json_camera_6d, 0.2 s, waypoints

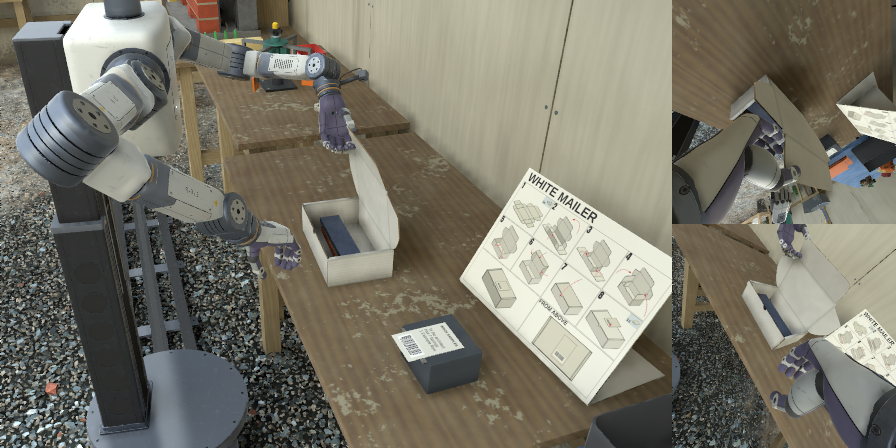R -130 87 1284, 6 81 58, 65 -47 60, 32, tips 15 23 124, 20 70 126, 4 70 126, -12 71 121, -28 73 109. L 35 -208 1554, 28 55 -78, 0 -82 -58, 28, tips 19 -24 125, 20 -66 125, 4 -67 125, -12 -68 122, -27 -69 109. Base. Camera 883, 1 -86 -52
{"right": {"position": [-0.130, 0.087, 1.284], "rotation": [-0.761, -0.337, 0.554, 0.646, -0.475, 0.598], "gripper": 0.032, "thumb": [0.015, 0.023, 0.124], "index": [0.020, 0.070, 0.126], "middle": [0.004, 0.070, 0.126], "ring": [-0.012, 0.071, 0.121], "little": [-0.028, 0.073, 0.109]}, "left": {"position": [0.035, -0.208, 1.554], "rotation": [0.961, -0.162, 0.225, -0.002, -0.816, -0.578], "gripper": 0.028, "thumb": [0.019, -0.024, 0.125], "index": [0.020, -0.066, 0.125], "middle": [0.004, -0.067, 0.125], "ring": [-0.012, -0.068, 0.122], "little": [-0.027, -0.069, 0.109]}, "base": [0.000, 0.000, 0.000]}

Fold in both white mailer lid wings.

{"right": {"position": [-0.129, 0.087, 1.284], "rotation": [-0.761, -0.338, 0.553, 0.646, -0.474, 0.599], "gripper": 0.032, "thumb": [0.015, 0.024, 0.124], "index": [0.020, 0.070, 0.126], "middle": [0.004, 0.071, 0.126], "ring": [-0.012, 0.070, 0.121], "little": [-0.028, 0.073, 0.109]}, "left": {"position": [0.029, -0.202, 1.555], "rotation": [0.928, -0.363, 0.091, -0.233, -0.750, -0.619], "gripper": 0.013, "thumb": [0.012, -0.029, 0.124], "index": [0.021, -0.066, 0.125], "middle": [0.004, -0.067, 0.125], "ring": [-0.012, -0.068, 0.122], "little": [-0.028, -0.069, 0.109]}, "base": [0.000, 0.000, 0.000]}
